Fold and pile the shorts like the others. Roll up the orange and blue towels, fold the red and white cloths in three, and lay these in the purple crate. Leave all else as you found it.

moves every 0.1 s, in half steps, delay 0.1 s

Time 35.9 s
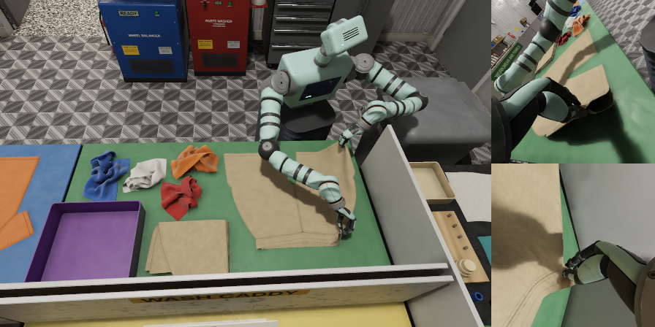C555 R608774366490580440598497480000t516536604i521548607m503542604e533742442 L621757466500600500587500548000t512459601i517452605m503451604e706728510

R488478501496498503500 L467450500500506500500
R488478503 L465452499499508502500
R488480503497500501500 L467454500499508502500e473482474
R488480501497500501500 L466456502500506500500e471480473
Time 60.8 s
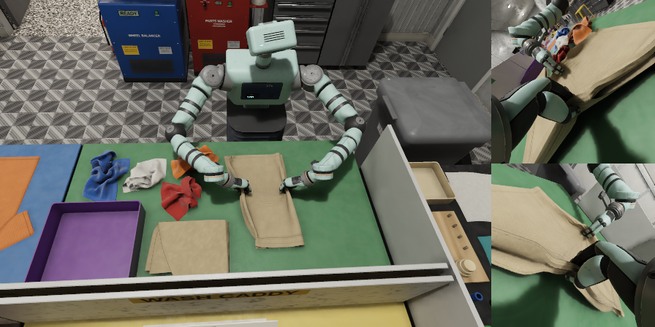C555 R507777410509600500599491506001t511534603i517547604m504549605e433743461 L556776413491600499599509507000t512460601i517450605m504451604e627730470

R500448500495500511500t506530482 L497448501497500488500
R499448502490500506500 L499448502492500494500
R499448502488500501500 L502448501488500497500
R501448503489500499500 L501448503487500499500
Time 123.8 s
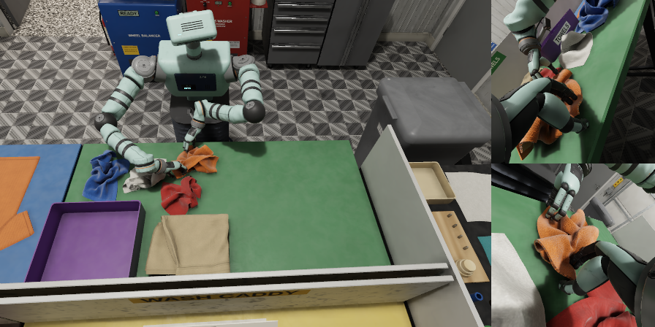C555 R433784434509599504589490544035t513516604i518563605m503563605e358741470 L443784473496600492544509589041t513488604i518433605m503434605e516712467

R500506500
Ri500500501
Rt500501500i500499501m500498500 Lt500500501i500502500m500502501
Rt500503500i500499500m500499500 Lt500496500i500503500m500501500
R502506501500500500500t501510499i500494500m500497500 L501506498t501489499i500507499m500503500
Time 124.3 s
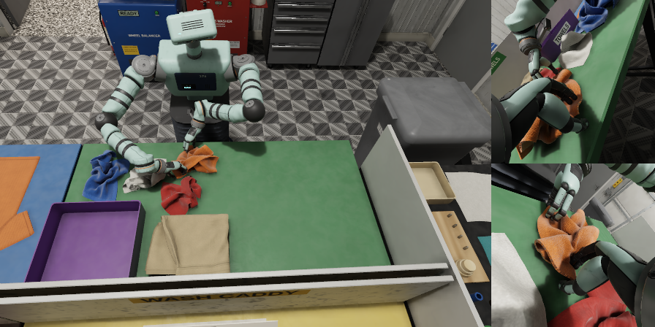C555 R433785434510599504589489544035t513516604i518563605m503563605e358742470 L443784474496600492544509589041t512487604i518434605m503433605e516712467

Rt501520495i500487497m500493498 L499508497500498500500t502478495i499514497m501507499
R502506501500500500500t500501500i500497500m500496500 L499506497497498501500t502476494i499515497m500509499
R501506503500500500500t500503500i500495500m500497500 L501504498t502477492i500516496m500511499
R501504503500500500500t501513496i499488498m500495499 L500504500t501486495i500511497m500509499
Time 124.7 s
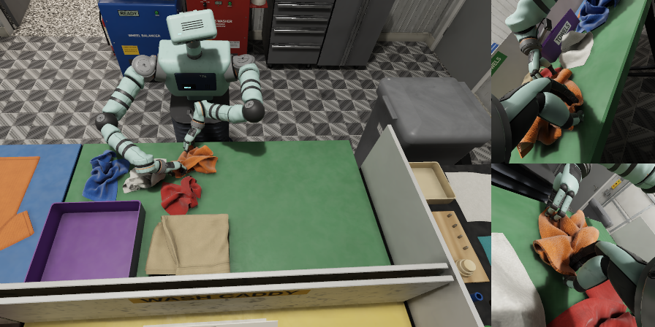C555 R434785434511599505589488543017t513529602i518559604m503558604e358742470 L443785473496599490544511589014t514469601i517446603m504438603e515713467

R501506503501500498500t503527488i499480494m500490497 L500504500499500502500t500495499i500506499m500506500
R501506503t503526488i499479493m500490497 L502502501497500501500t500498500i500505499m500503501
R499506502501500498500t502517492m500492498 L500502500497500501500t500500501i500503500m500502502
R500506500501500498500t502516493i500484495 Lt499501502
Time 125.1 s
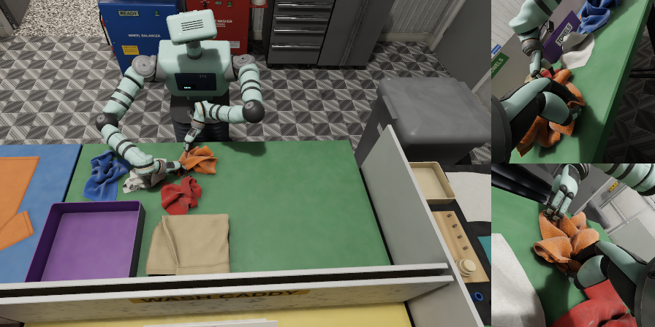C555 R434785434513599506589486543003t514537600i517553603m503552603e358743470 L443785472495599488544513589002t514463600i517450603m503446602e515713466

R502506501501500498500t502515493 L500504500499500502500
R502506501502500496500t503518490i500482493m501491496 L501504498496500503500t500499500i500503499m500501501
R503506504t503522487i499479491m501489495 L501504498496500503500t500496498i500504499m500502501
R503506504501500498500t503523487 L500504500496500503500t501493497i500506498m500502501
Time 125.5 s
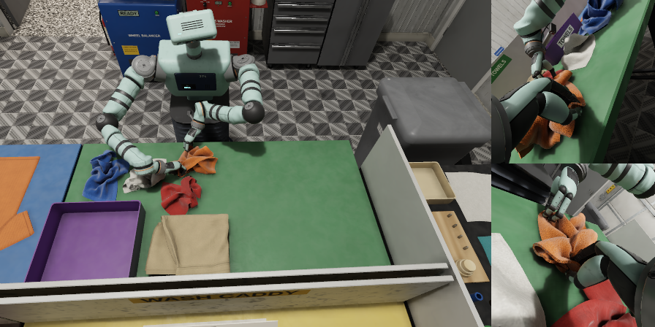C555 R434785434516598507589482543002t514537601i518552604m503552604e358744471 L442785472493599486544516589002t514465602i518451603m503449602e515714466

R503506504 L500504500497500501500t502483491i499513495m500505499
Rm500488495 L500504500497500501500t503476486i499518492m500507498
Rt501524486i495479491 L499502497t503475486
Li500518492m501507499
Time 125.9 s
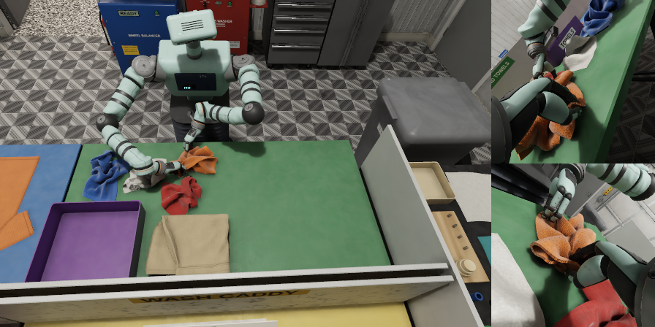C555 R435785435518598508588481542002t516537601i522552604m503552605e358744471 L442785471492598483544519588000t514464601i517452603m503452602e515716466

R501506503i496478490m501488495 Lt504474485i500519491
Rt504525486i500477490 Lm501507498
Lt504473484i500520490m500508497
Rm502488494 L500504500
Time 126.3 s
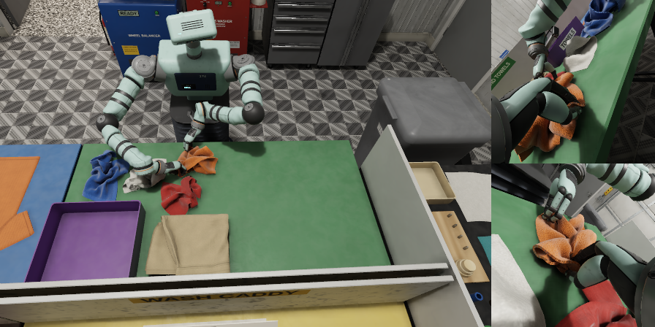C555 R435785435518598508588481543002t514537601i517552605m502550605e358744471 L442785471492598483544519588000t514464602i517452604m504452602e515716466

Ri500477489
Li498521490
Ri500476489 Lm501507498
Lt503473484
hold
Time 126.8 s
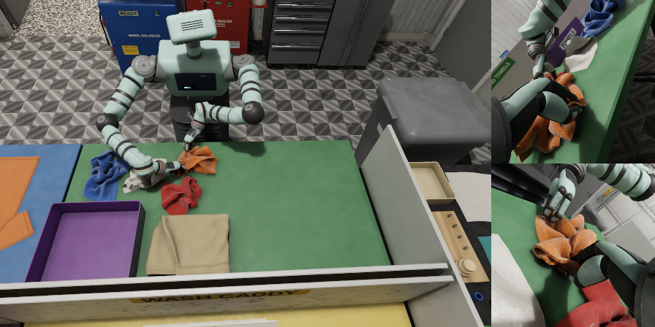C555 R435785435518598508588481543002t514537601i517552605m504550605e358744471 L442785471492598482544519588000t515464602i518453604m503454602e515716466

Lt503472483m501507497
R501504503 L502502501m501508497
R501494503500502504500 L502490501505502498500i498521489
R502484501498506508500 L503474499506506496500
R502472501496508509500t503526485 L505460498507508494500
R503462504497508507500 L504452500509508495500i498522489
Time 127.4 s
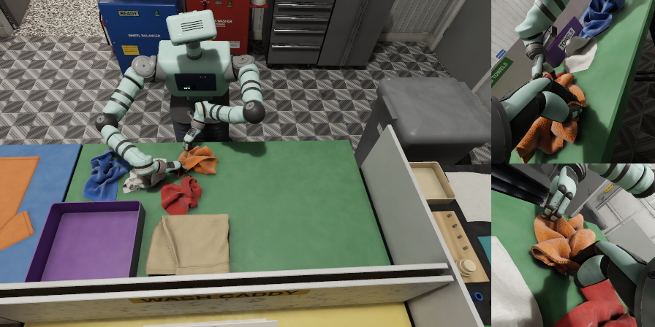C555 R435783434515599508590483541002t514537601i517552605m504550605e357743471 L442783470493599485546516587000t515463602i518452604m503455603e517712467

R501456503497510507500 L504450500509510495500e525444512
R502456501496512509500m500487494 L508448497510510494500e528442515
R502454501498512510500 L510446494510512494500t503471483e535444519
R504452502498512510500 L511444492511512494500
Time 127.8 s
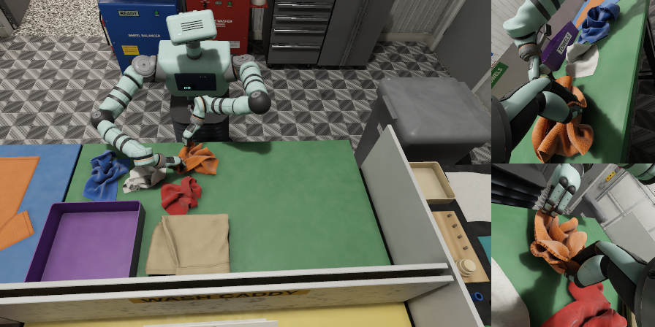C555 R435775434509600503593490534002t514537602i517552605m504550605e355736470 L443772470496600492552508585000t515464602i518453605m503455603e521700469

R504450500497512512500t504527484 L513444491509510495500m501508496
R502448501496514509500 L518446491504510497500t503471482i498523488
R499446502498516504500i499476489 L523446489499508502500
R496444498498518499500 L529448485496506505500
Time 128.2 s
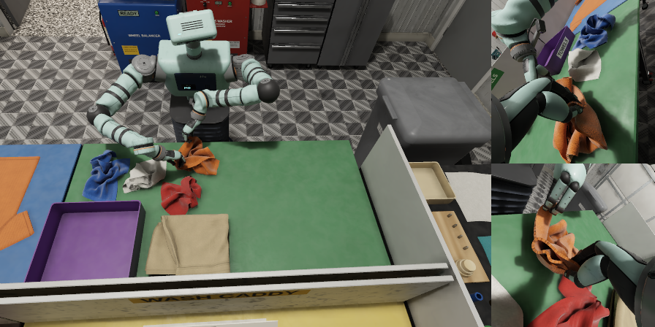C555 R435764434502600500597498525002t514536602i517552605m504550605e354728469 L446760468499600498560502580000t515463603i518453605m504455603e529689475

R494444499500522496500i499476488 L536448479496506505500
R490444498502524492500t504528483 L540450477496508505500
R487442499500522491500 L543450474496508505500
R487442500499522493500i499476488e475468515 L547450471494506504500
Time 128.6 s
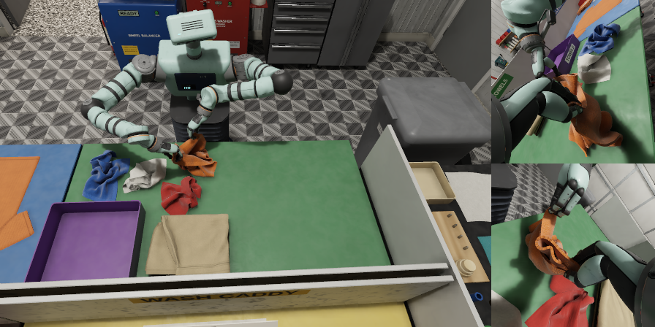C555 R434752433505600500599495509002t513536602i518551605m505550605e350721470 L454749463496600496564506577000t515463603i518453605m505455603e542685482

R487442499502524492500m500486493 L549450470494506504500
R489440499502524492500 L548450469496506505500
R491442500499524493500 L544450472496506505500
R493444501499522493500 L541448473494506504500
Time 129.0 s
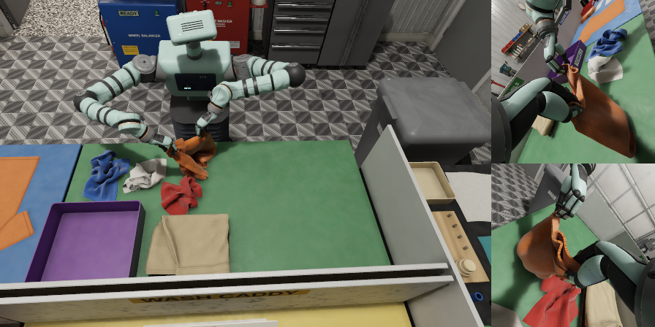C555 R431740432510599499599489491002t513536602i517551605m506550606e345714474 L464739456492599492567511573000t515463603i518453605m505455603e555685493

R495444502499520488500 L536448475490502506500
R498444504496520485500 L535450477489498508500m499509496
R501446503493520486500 L534450479489498510500
R501448503493518486500 L533450478489498510500t503471482
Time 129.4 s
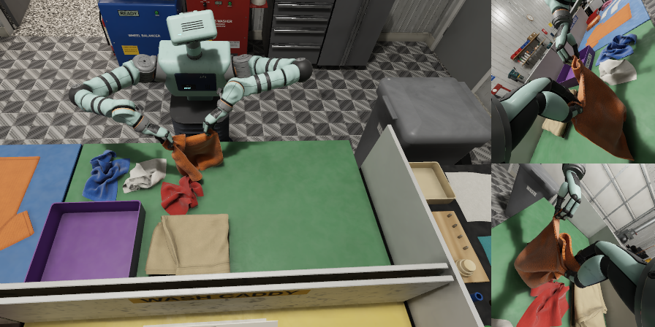C555 R431728432518598495595481476002t513537602i517552605m506550606e341709477 L472728450487598486568519571000t515463603i518452605m504454604e562685501

R503450504493516486500 L532452480489496510500
R504452502495516487500 L529454481489496508500t503470482m502508496
R505456503494516489500 L528456482490498506500i498525487
R504458502494516489500 L526458481490498506500
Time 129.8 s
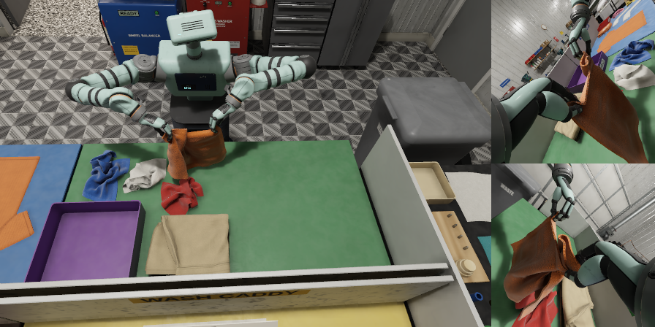C555 R432717433528595488588470464002t513537602i518553606m506550606e339706480 L478717445479595478564531570000t515462603i518451605m503456604e567686508

R505460503496514489500 L524462482490498506500m500509495e508496517
R505464503496512489500 L522464486492498507500t502470481i497527486e507498514
R505468503495510491500m498487493 L519468487493496506500m500510494
R504472502496508494500 L516474490494498504500
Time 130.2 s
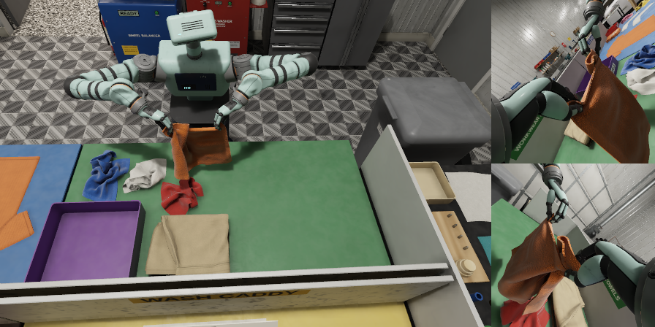C555 R434709433534592482581461456001t514537602i517553606m506549606e339702481 L483708440474592471561539569000t516461603i519451606m504456604e569685512

R499482502497506496500 L511484494m500509495
hold
Ri499473487 L502498501500498500500
hold
